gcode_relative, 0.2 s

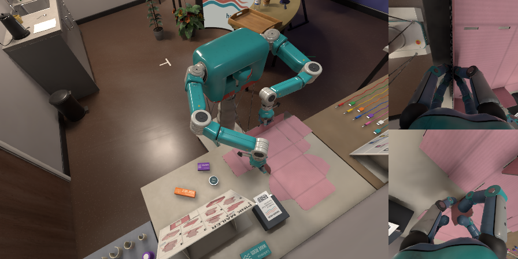R 568 -233 74, 1 9 -100, 5 99 9, 6, tips 0 0 123, 19 0 91, 0 19 91, -20 0 91. L 385 3 61, 22 -2 -98, 72 68 15, 1, tips 0 6 122, 8 0 122, 0 -8 122, -7 0 123. Base. Camera 799 -632 1035, -53 21 -82, 51 85 -11

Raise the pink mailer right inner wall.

T1 G91 G1 X-14.9 Y-24.4 Z1.0 A2.2 B0.0 C0.5 S6.1
T2 G91 G1 X0.0 Y0.0 Z0.0 A0.0 B0.0 C0.0 S0.0
